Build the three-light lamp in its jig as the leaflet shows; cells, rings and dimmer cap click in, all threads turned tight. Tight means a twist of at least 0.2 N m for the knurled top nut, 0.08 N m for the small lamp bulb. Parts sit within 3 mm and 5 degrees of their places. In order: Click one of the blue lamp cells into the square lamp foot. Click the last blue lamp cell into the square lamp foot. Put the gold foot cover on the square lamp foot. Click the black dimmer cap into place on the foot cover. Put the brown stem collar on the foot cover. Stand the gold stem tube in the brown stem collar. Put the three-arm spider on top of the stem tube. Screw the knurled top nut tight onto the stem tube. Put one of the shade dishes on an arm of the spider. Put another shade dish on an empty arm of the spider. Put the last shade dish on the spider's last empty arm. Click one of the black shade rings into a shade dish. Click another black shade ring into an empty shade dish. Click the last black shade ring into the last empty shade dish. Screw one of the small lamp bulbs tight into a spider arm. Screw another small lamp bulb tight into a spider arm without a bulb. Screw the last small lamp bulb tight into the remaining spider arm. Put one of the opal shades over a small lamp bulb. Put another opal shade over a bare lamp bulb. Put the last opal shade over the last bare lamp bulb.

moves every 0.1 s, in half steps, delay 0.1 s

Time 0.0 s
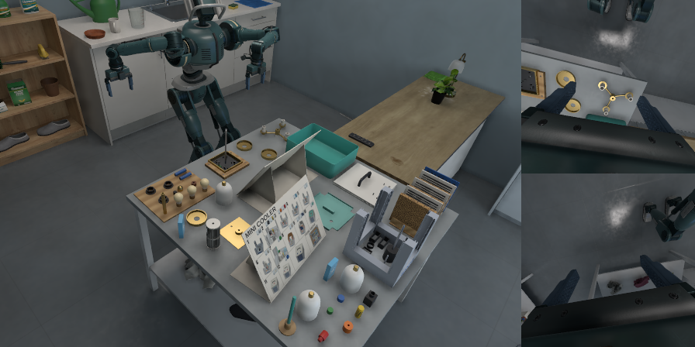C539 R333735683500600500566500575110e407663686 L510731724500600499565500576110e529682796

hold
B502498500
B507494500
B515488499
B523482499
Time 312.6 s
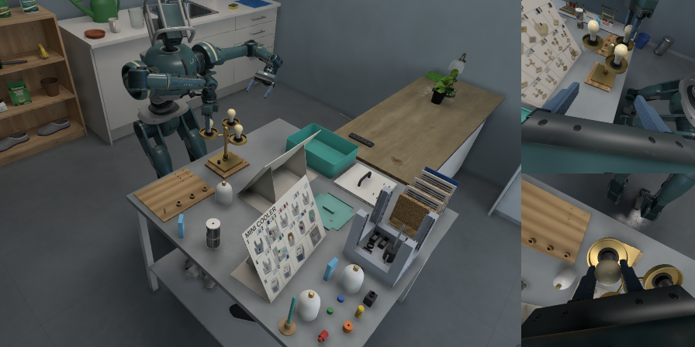C539 R458736620500600500508500600042e394667584 L512723684459558429414500550099e498702787

R498502498500524500500
R500500498500506500500
hold
R500500498500502500510
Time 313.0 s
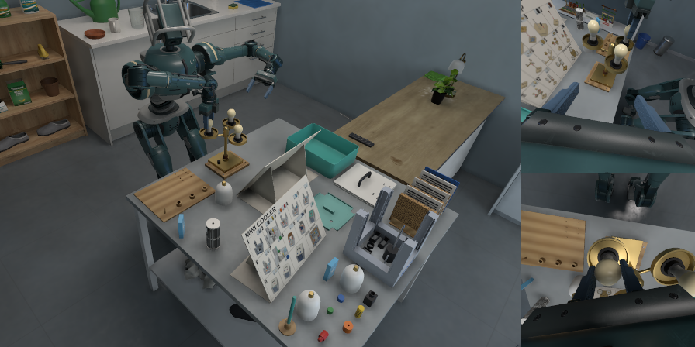C539 R458736620500600500536500593041e394665585 L512723684459558429414500550099e498702787

hold
R500498500500500500500
R500494502
R500488500
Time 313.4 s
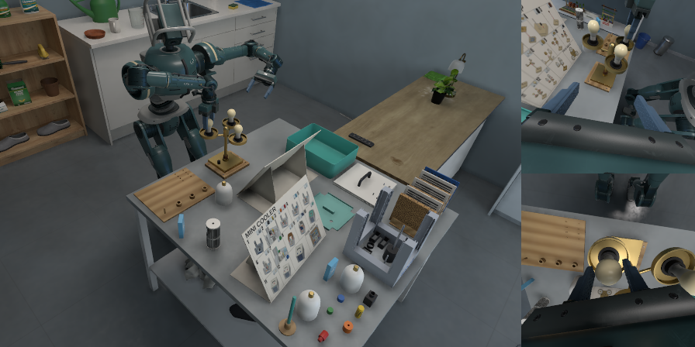C539 R458736620500600500536500593051e394665585 L512723684459558429414500550099e498702787

R500474500
R505460495
R527460473500500498500
R551468448498500496500e511500505
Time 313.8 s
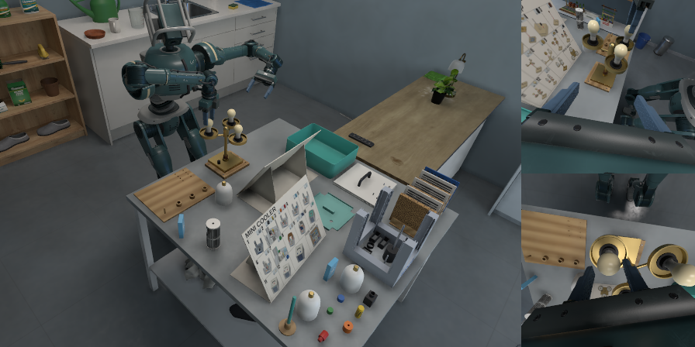C539 R459729619500600500536500593051e393663586 L511723684459558429414500550099e498702787

R562484435497498494500e520506504
R567498429497498492500e526516503
R565508425497500492500e528522501
R562516423497500490500e526526499
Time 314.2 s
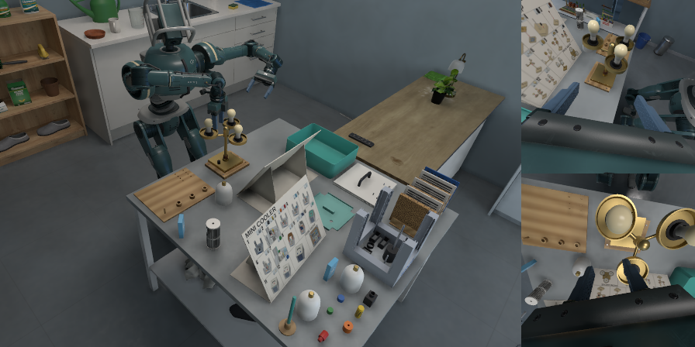C539 R473726604505600499536499593051e397665586 L511724684459558429414500550099e498702787

R550530421495500489500
R534546421495500489500
R519560424495500489500
R508568429495500489500
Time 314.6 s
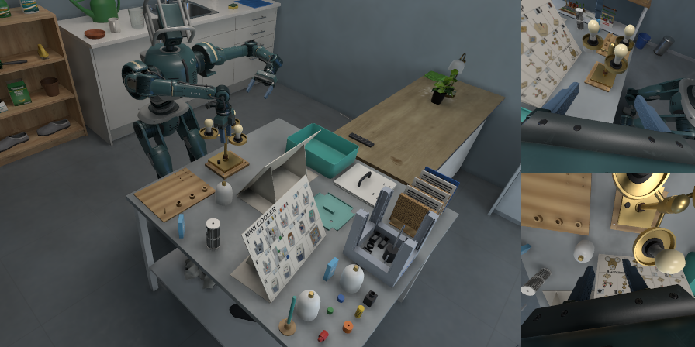C539 R482733586512599496535499593051e401672585 L512723684459558429414500550099e498702787

R504572430495500489500e486536480
R502570432495500489500
R502568432497500490500
R502568432497500492500
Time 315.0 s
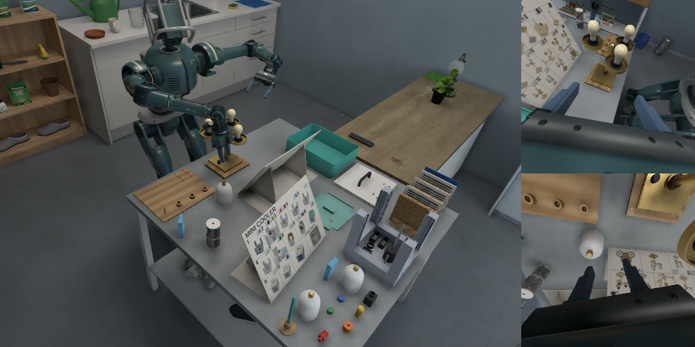C539 R483749571520598493535500594051e399681581 L512723684459558429414500550099e498702787

R502556446497500494500
R501540462498500496500
R501522478
R499512488498500498500
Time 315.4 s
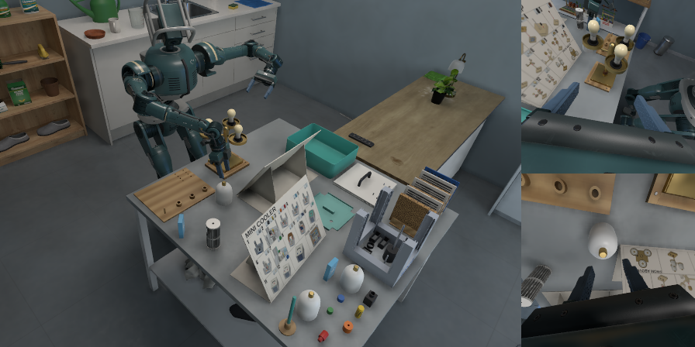C539 R483760560523597492535500594051e399690578 L512723684459558429414500550099e498702787

R501506494
R500502498
hold
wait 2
R500512498500500500481
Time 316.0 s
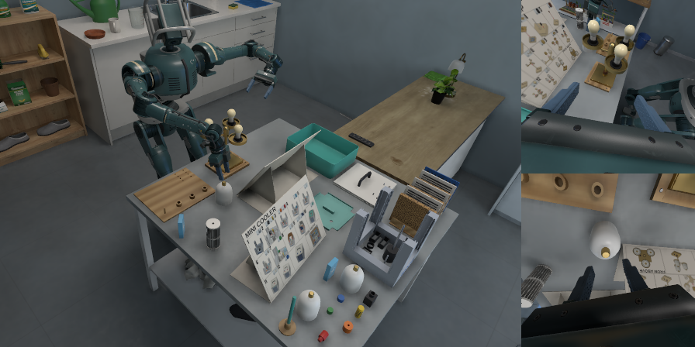C539 R483761558524597491535500594051e399691578 L512723684459558429414500550099e498702787

R500526496
R500538496e508512503
R502542498
R502536498
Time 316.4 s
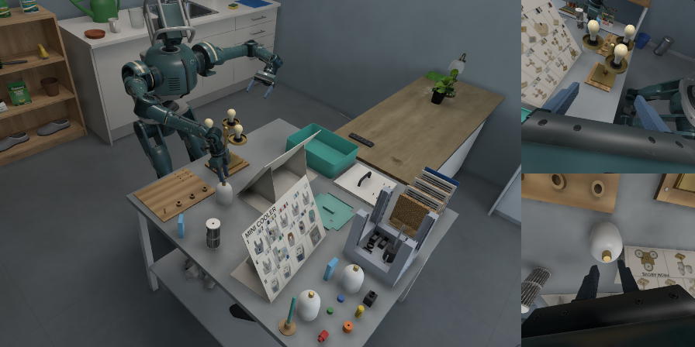C539 R483766558524597491535500594032e400693578 L511723684459558429414500550099e498702787

R500528500
R500516500
R500510500
hold
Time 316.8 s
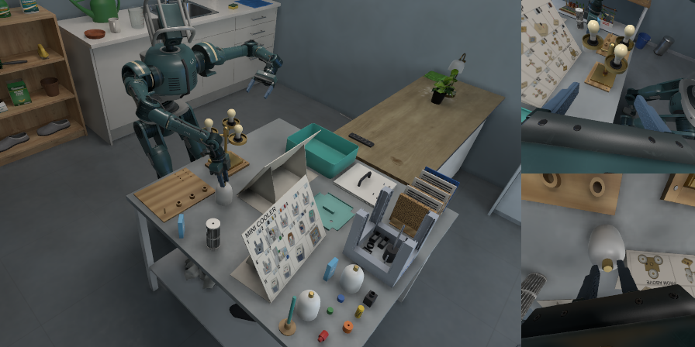C539 R483772558524597491535500594032e401696579 L511723684459558429414500550099e498702787

hold
hold
R498500500500500500468
hold
hold
